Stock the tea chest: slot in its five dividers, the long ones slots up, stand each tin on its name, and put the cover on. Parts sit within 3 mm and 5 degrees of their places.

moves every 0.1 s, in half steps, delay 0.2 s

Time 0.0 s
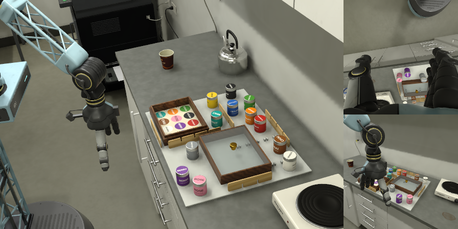C535 R423739542500600500493500600152t500408676i530590678m500590678r470590678e339596573

hold
B503500498
B511500492
B521500484
B531499475
R501502498 B541499468
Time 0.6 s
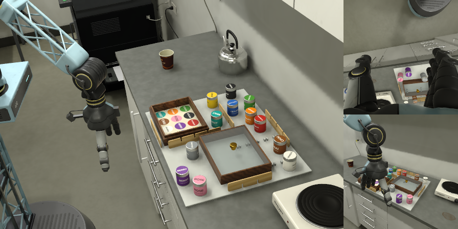C535 R424739541501600500494500600152t500408676i530590678m500590678r470590678e341596572

B550498463
B557498457
B562497453
B566497450
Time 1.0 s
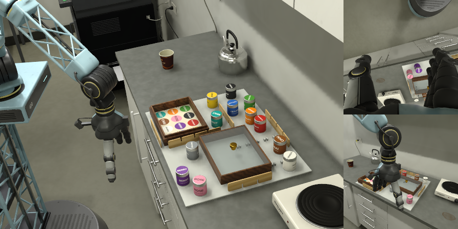C535 R434739526500600499505501600152t500408676i530590678m500590678r470590678e352596567

R499500497 B568497449
B568497448
B567497449
B564497452
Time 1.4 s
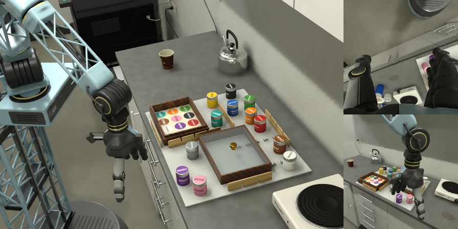C535 R446739503500600500520500598152t500408676i530590678m500590678r470590678e371596557

B559497456
B552498461
B544498468
R499498502 B534499474
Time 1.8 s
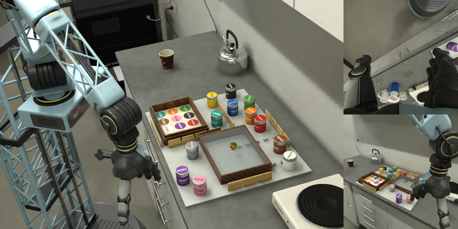C535 R453739481500600500534500594152t500408676i530590678m500590678r470590678e387596544

R499498502 B524499482
R500498504 B514499490
hold
hold
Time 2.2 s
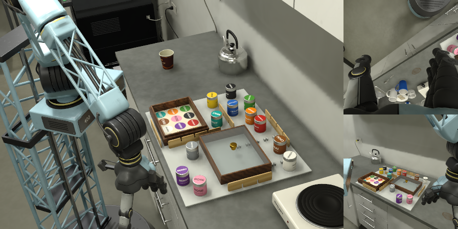C535 R456739469500600500540500592152t500408676i530590678m500590678r470590678e396596536

hold
hold
hold
hold
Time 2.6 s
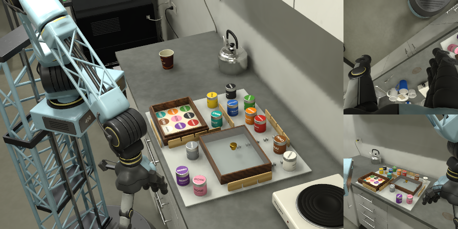C535 R457739469500600500540500592152t500408676i530590678m500590678r470590678e397596535

B500500500
R500496500
R500488500e500488500
R500478500e501478498
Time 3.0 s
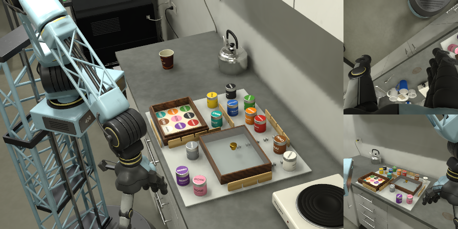C535 R456739469500600500540500592152t500408676i530590678m500590678r470590678e396596535

R500470500e501470498
R500464500e500464500
R500456500e499458502
R500448500e498454506
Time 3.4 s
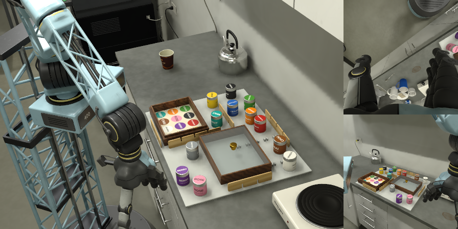C535 R457734469500600500540500592152t500408676i530590678m500590678r470590678e396592535

R500450500e498456504
R500456500e499458502
R500460500e500460500
R500460500e500460500
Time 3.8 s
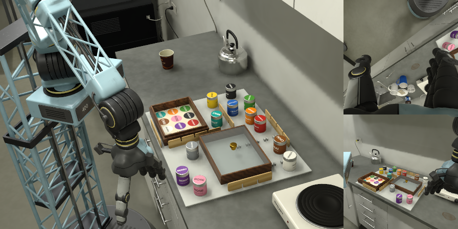C535 R457724469500600500540500592152t500408676i530590678m500590678r470590678e396583536

R500460500e500460500
R500462500e501460498
R500460500e501458498
R500456500e500456500
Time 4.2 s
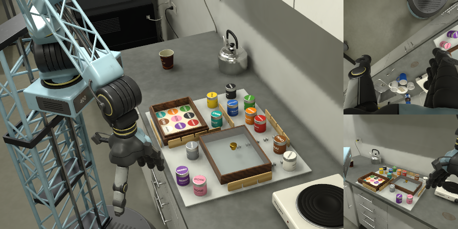C535 R457715469500600500540500592152t500408676i530590678m500590678r470590678e396574536

R499454502e499456502
R499458502e500458500
R500458500e500458500
R500458500e500458500
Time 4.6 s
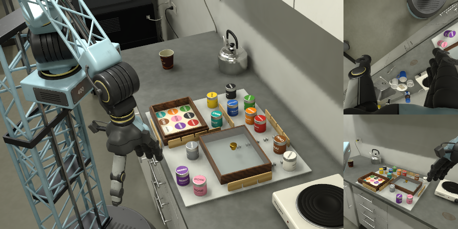C535 R456705469500600500540500592152t500408676i530590678m500590678r470590678e396565536

R500460500e501460498
R500460500e500460500
R500460500e500460500
R500458500e500458500
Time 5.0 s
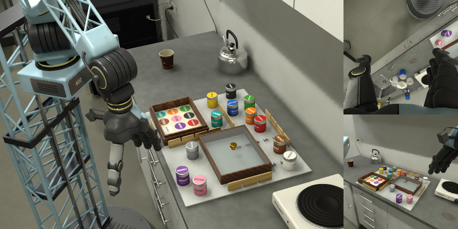C535 R456697469500600500540500592152t500408676i530590678m500590678r470590678e396556536

R500458500e501458498
R500456500e500458500
R500460500e500458500
R500460500e500458500
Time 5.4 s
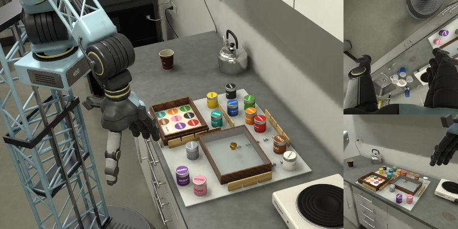C535 R456688469500600500540500592152t500408676i530590678m500590678r470590678e396547536

R500458500e500458500
R500456500e500458500
R500458500e500458500
R499462502e501460498
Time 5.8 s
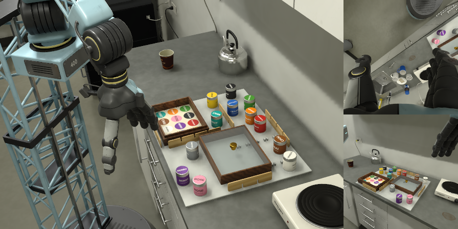C535 R456679469500600500540500592152t500408676i530590678m500590678r470590678e396538536

R500470500e502462494
R500480500e502472494
R502488501e502486496
hold
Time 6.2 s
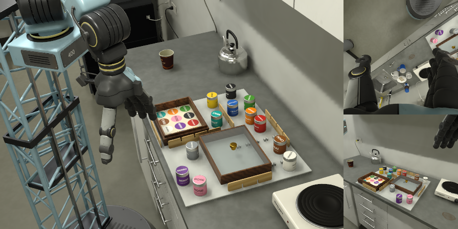C535 R456671469500600499540500592152t500408676i530590678m500590678r470590678e396529536

hold
hold
hold
Ri500502499r500502499
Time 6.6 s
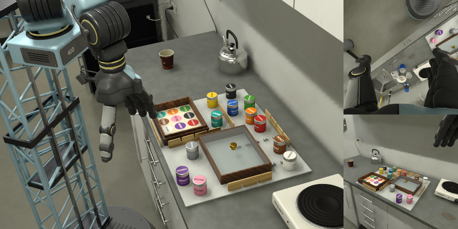C535 R457670469500600500540500592152t500408676i530590678m500590678r470590678e397528535

Ri500510495r500510495
Ri500520490r500520490
Ri500523487r500523487
Ri500524484r500524484
hold
Ri500510492r500510492
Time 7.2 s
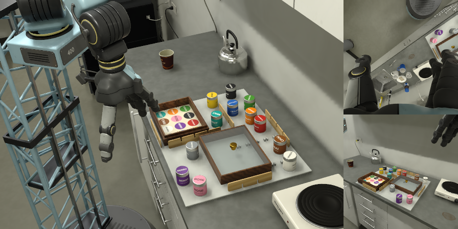C535 R457670469500600500540500592152t500407676i530611667m500590678r470611667e397527535

hold
hold
R501506509500498500500t500503500m500497500
R501516522t500507500m500494500
R503526538503496499500t500509500m500491500
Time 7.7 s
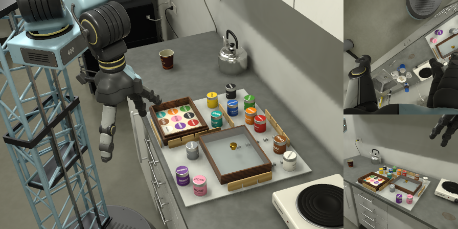C535 R457670469500600500540500592152t500407676i530624657m500590678r470624657e397527535

R506534553503492497500t500510500m500490500
R506546566505490498500t500510499m500490499
R508554577505490498500t500509499m500490499
R511560585505488498500t500507500m500490500
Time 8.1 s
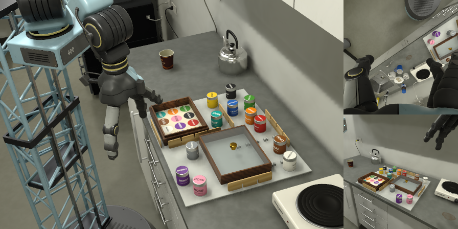C535 R457676477501600501537499593140t500417676i530624657m500580679r470624657e397527536

R511562590505488498500t500506500m500489500
R511564592507488499500t500506500m500489500
R509564591507488499500t500507500m500488500
R509564591507486499500t500508500m500489500
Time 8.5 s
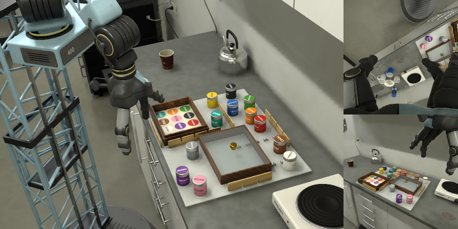C535 R460688495502600505529495596118t500426676i530624657m500567678r470624657e401529534

R511564592507486499500t500508500m500489500
R511564592507488499500t500509500m500489500
R511564592507488499500t500509499m500488500
R509564591507488499500t500509499m500488500
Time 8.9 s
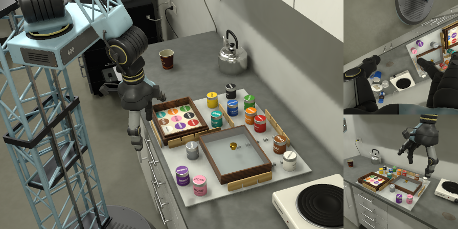C535 R462703514502600510519490598096t500434676i530624657m500554678r470624657e409533531

R509564591507488499500t500509500m500488500
R509564591507488499500t500509500m500488500
R511564592505486498500t500510500m500488500
R511564592504486500500t500511500m500488500
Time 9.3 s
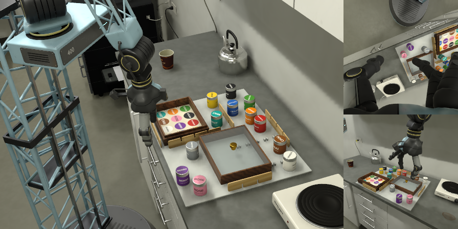C535 R465717534501599515511485598073t500444676i530624657m500540678r470624657e422541527

R511562592506488501500t500512500m500488500
R511562592506488501500t500512500m500488500
R509564591507488499500t500512500m500495500
R511564592507488499500t500512500m500496500
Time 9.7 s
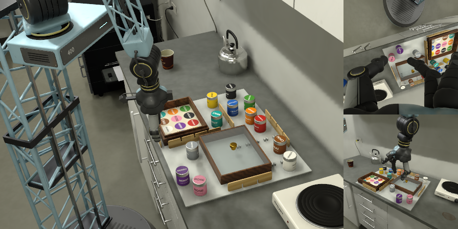C535 R467731554500598519501481598047t500455676i530624657m500525678r470624657e441551528

R511564592506486501500t500512500m500498500
R511564590506486501500t500512500
R511564592506488501500t500512500
R509564591504488500500t500505498i500498501m500490496r500498501
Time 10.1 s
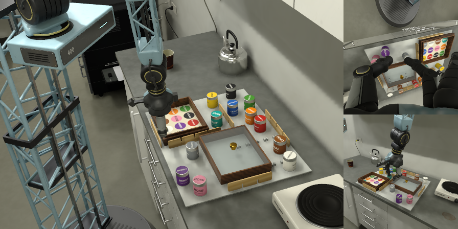C535 R470745574498597524492476597027t500469676i530624657m500519678r470624657e462565535

R511564590504488500500t500501500i500500499m500499500r500500499
R511566590506488501500t500502500i500501499r500501499
R509568586506488501500t500504499i500501500m500497499r500501500
R507568575506488501500t500512496i500497503m500484493r500497503
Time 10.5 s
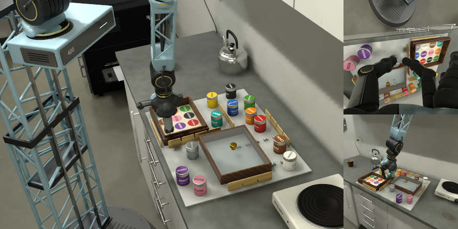C535 R472759593495596528483472594012t500478675i530623658m500513676r470623658e481581547

R508566562504488500500t500501501i500500501m500503501r500500501
R506558542504492500500t500499502
R502546525504494500500m500511504
R501530509
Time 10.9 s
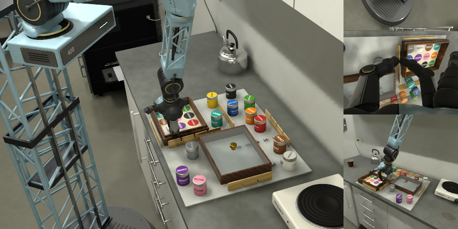C535 R474774610491595531475468591000t500484674i530622659m500507674r470622659e493598558

R499518502500498500500
R499508502
hold
hold
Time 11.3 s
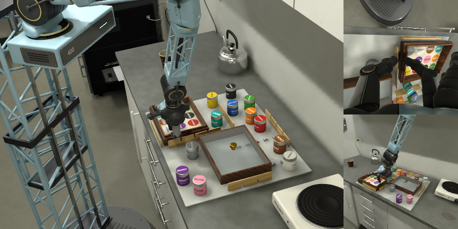C535 R475782613490594533472466590013t500480676i530624657m500517678r470624657e496606559

hold
hold
hold
hold
hold
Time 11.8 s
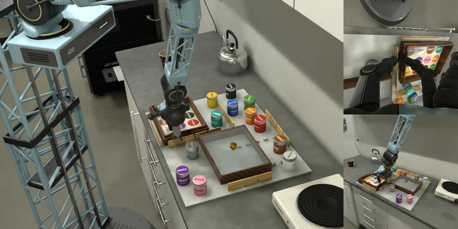C535 R475782613490594532472466590014t500480676i530624657m500517678r470624657e496606560

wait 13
R501528498
R503552497
R503550497e503554484
R503530499501500498500e499536487
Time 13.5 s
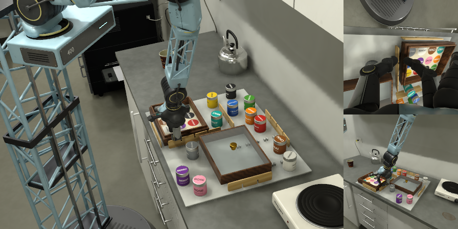C535 R475784613490594532472466590014t500480676i530624657m500517678r470624657e497608560

R498516499e502516496
R499510497e502510501
R502508496e501504498
R502504494e498506495
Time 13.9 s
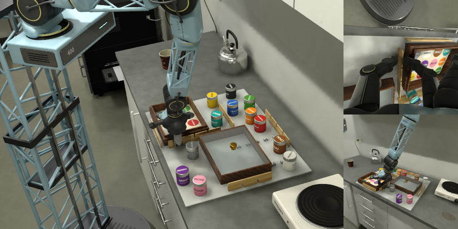C535 R475792613490594533472466590014t500480676i530624657m500517678r470624657e497617558

R500502496e498504495
R501502498e499504497
R501506498e500508500
R501510498e501508498
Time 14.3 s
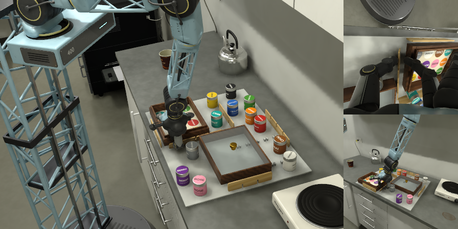C535 R475793612490594533472466590014t500480676i530624657m500517678r470624657e497618557

R499514497e501514498
R500516500e502516501
Re501514503
R500504500
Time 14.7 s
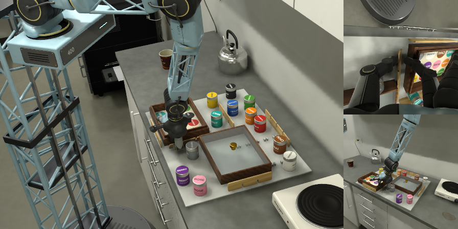C535 R476795611490594533472466590014t500480676i530624657m500517678r470624657e497620556

hold
hold
Rt500503500m500498500
Rt500506500m500495500
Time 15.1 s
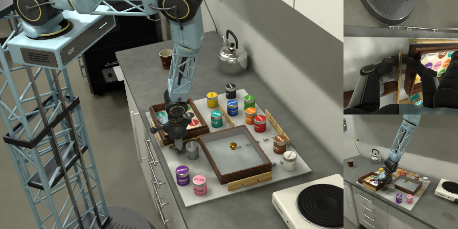C535 R476796612490594533472466590014t500480676i530624657m500517678r470624657e497622556

hold
Rt500506500m500495500
Rt500506500m500495500
Rt500506500m500495500
Rt500505498i500499501m500492497r500499501
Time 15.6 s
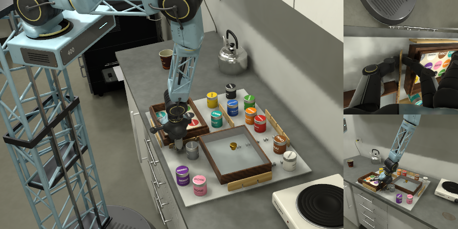C535 R476796612490594533472466590005t500485676i530624657m500513678r470624657e497622556

Rt500513493i500494505m500478489r500494505
Rt500521487i500493506m500466479r500493506
Rt500523486i500492506m500463477r500492506
Rt500523487i500492506r500492506
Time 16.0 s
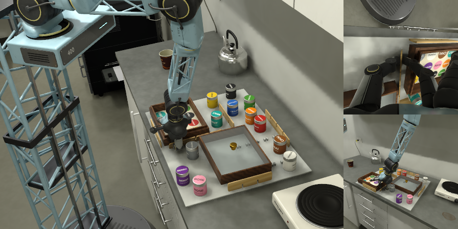C535 R476796612490594533472466590000t500489676i530623658m500511678r470623658e497621556

Rt500523488i500492506m500463478r500492506
Ri500492505r500492505
Ri500492505r500492505
Ri500492505r500492505
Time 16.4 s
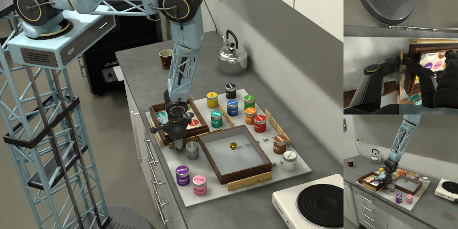C535 R476796612490594533472466590000t500490675i530613666m500510678r470613666e497622556

Ri500492505r500492505
Ri500492505r500492505
Ri500493504r500493504
R500498500
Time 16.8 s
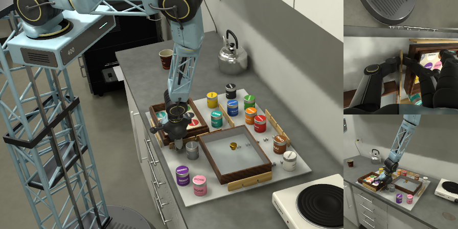C535 R476796612490594533472466590000t500490675i530604672m500510678r470604672e497622556

R500488500
R500474500
R500454500
R499440502
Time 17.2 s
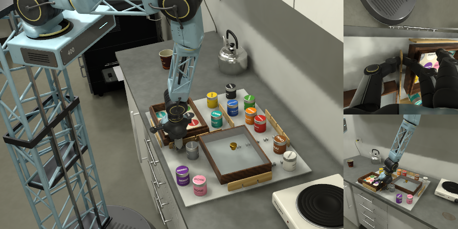C535 R476795612490594533472466590000t500490675i530597676m500510678r470597676e497621556

R500436504500494500500
R501442509499484502500
R502458512496474500500
R503476512494466499500
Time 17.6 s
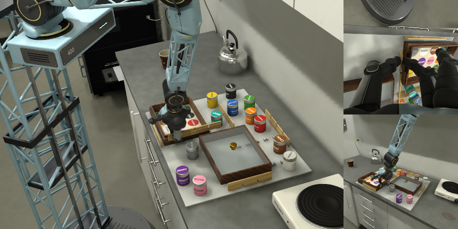C535 R476784612490594532470466589000t500490675i530597676m500510678r470597676e496609557

R502486516494462498500
R502490516494462498500
R504492517494462498500
R505492519494462498500
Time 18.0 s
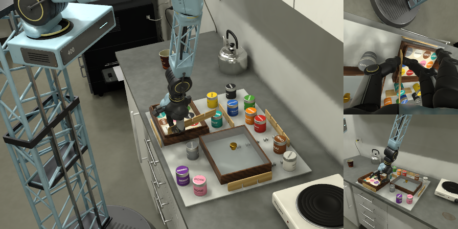C535 R476777615484595526450469581000t500490675i530597676m500510678r470597676e498600569

R502494520494462498500
R500496520494462498500
R502498520495462496500
R502498520496462494500
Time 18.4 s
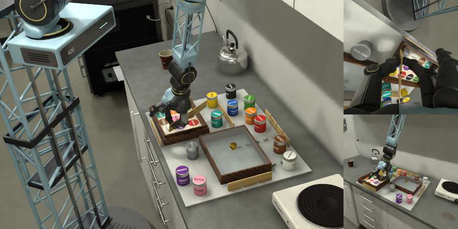C535 R477776618479596517428473564000t500490675i530597676m500510678r470597676e500596585

R502498520496462494500
R502498520495462496500
R501500522495462496500
R500502520496462494500
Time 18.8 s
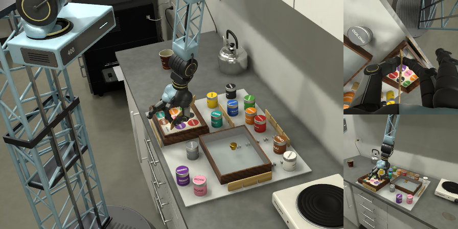C535 R477776622479597510414477545000t500490675i530597676m500510678r470597676e501594603

R500502520498462495500
R500500520498462495500
R501502518499462493500
R501504518499462493500t500522489m500462477
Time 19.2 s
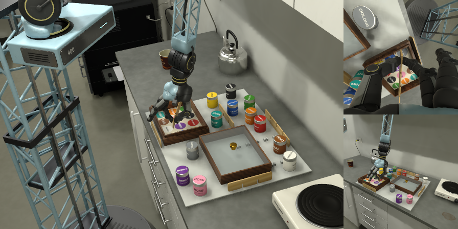C535 R478776626481598501404481519000t500490675i530597676m500510678r470597676e500593621

R501504518499466493500
R501504513498470495500
R501506509500474496500
R499506506500480496500
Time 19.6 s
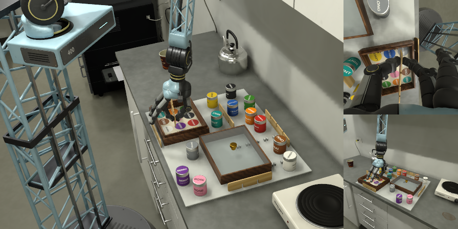C535 R478777631487599495402486489000t500490675i530597676m500510678r470597676e495593641

R498506504499488497500
R499504502499494497500
hold
hold
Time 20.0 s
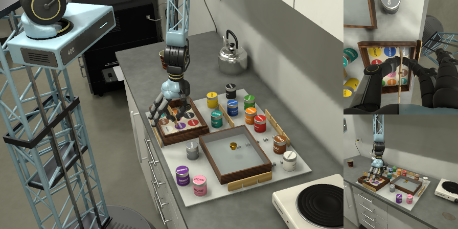C535 R478778632490599493404488474000t500490675i530597676m500510678r470597676e491595654

hold
Ri500509495r500509495
Ri500515491r500515491
Ri500515491r500515491
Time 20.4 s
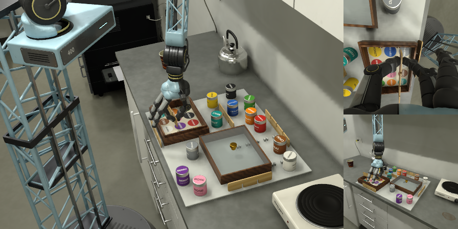C535 R478778632491599493404489473000t500490675i530597676m500510678r470597676e490596657

Ri500514490r500514490
Ri500514490r500514490
Ri500513489r500513489
Ri500509492r500509492
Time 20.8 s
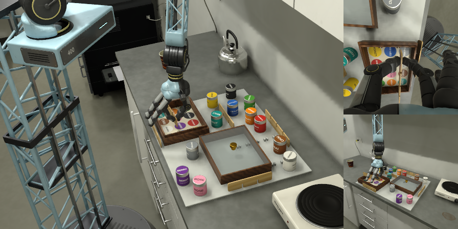C535 R478778633491599493404489473000t500490675i530613666m500510678r470613666e490596657

hold
hold
R502506501503500499500
R506514502505500498500
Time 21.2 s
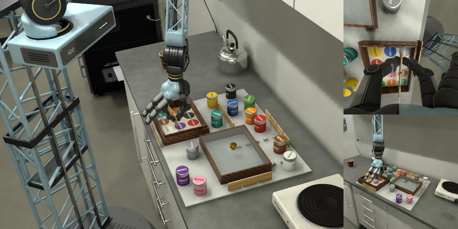C535 R478778633491599493404489473000t500490675i530625656m500510678r470625656e490596657

R504518502503500497500
R500518500
R500516500
R500512500
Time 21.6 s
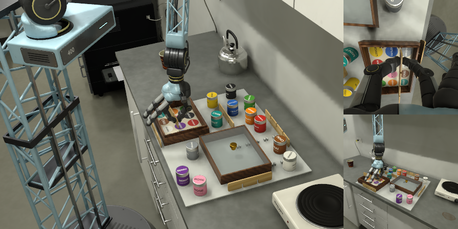C535 R479781633492600495404491473000t500490675i530626655m500510678r470626655e490598658

R500508500
R498506504
R498508504502500501500
R500514500504500502500
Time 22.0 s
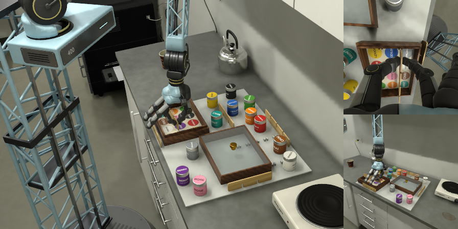C535 R479783633492600495404491473000t500490675i530626655m500510678r470626655e490601660

R502518496506500501500
R500522496506500501500
R499526497
R501530498502500501500
